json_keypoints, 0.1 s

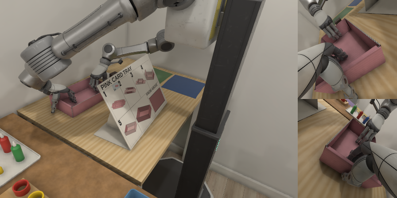R 545 23 21, 0 0 -100, 4 100 0, 18, tips 16 36 133, 25 70 135, 7 70 134, -11 69 131. L 572 264 17, 1 -3 -100, 5 100 -3, 104, tips 9 10 133, 25 -112 135, 7 -111 136, -11 -113 132. Base. Camera -196 785 630, 40 -74 -54, -86 -51 7
{"right": {"points": [544.7, 22.6, 141.0, 544.4, 3.9, 20.9, 546.1, 42.0, 21.1], "thumb": [16.2, 35.6, 132.6], "index": [24.8, 69.7, 134.5], "middle": [6.7, 70.3, 134.3], "ring": [-11.2, 69.4, 131.1]}, "left": {"points": [571.7, 267.4, 137.0, 575.5, 325.9, 15.4, 569.2, 202.4, 18.6], "thumb": [8.8, 10.0, 133.0], "index": [25.1, -112.4, 134.7], "middle": [6.6, -111.4, 135.7], "ring": [-11.3, -112.6, 131.7]}, "base": [0.0, 0.0, 0.000]}

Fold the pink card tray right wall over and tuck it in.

{"right": {"points": [544.8, 22.3, 139.3, 544.6, 11.9, 19.3, 545.6, 32.7, 19.3], "thumb": [18.1, 61.0, 122.8], "index": [23.2, 55.2, 129.7], "middle": [6.6, 64.0, 132.3], "ring": [-11.2, 64.4, 130.1]}, "left": {"points": [571.4, 266.0, 130.4, 574.5, 327.7, 10.6, 568.3, 204.9, 10.3], "thumb": [8.3, 10.0, 133.0], "index": [25.1, -112.3, 134.7], "middle": [5.7, -106.1, 137.5], "ring": [-11.2, -112.8, 131.6]}}
